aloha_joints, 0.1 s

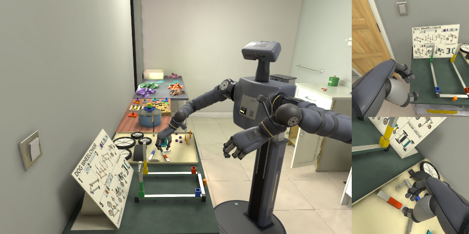R joints 32 52 -46 118 27 -79 58, 511 -253 861, 1 -2 -100, 99 -12 1, 22, tips 15 28 125, 24 65 126, 6 66 125, -10 40 66, -21 39 60. L joints 100 82 -84 104 108 -61 26, 510 330 1127, -5 -50 -87, -100 9 0, 28, tips 15 -25 125, 24 -69 126, 6 -68 125, -10 -40 66, -21 -39 59. Torso joints 692. Base. Camera 1028 875 1523, -44 -83 -35, -89 46 1
[1.741, 1.429, -1.458, 1.820, 1.891, -1.062, 0.462, 0.29, 0.015, -0.025, 0.125, 0.024, -0.069, 0.126, 0.006, -0.068, 0.125, -0.010, -0.040, 0.066, -0.021, -0.039, 0.059, 0.554, 0.913, -0.794, 2.068, 0.467, -1.371, 1.010, 0.23, 0.015, 0.028, 0.125, 0.024, 0.065, 0.126, 0.006, 0.066, 0.125, -0.010, 0.040, 0.066, -0.021, 0.039, 0.060, 0.692, 0.000, 0.000, 0.000]

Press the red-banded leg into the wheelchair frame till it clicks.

[1.741, 1.429, -1.459, 1.820, 1.890, -1.062, 0.463, 0.29, 0.015, -0.025, 0.125, 0.024, -0.069, 0.126, 0.006, -0.068, 0.125, -0.010, -0.041, 0.066, -0.021, -0.039, 0.059, 0.546, 0.926, -0.783, 2.065, 0.493, -1.362, 1.012, 0.23, 0.015, 0.028, 0.125, 0.024, 0.065, 0.126, 0.006, 0.066, 0.125, -0.010, 0.040, 0.066, -0.021, 0.039, 0.060, 0.692, 0.000, 0.000, 0.000]
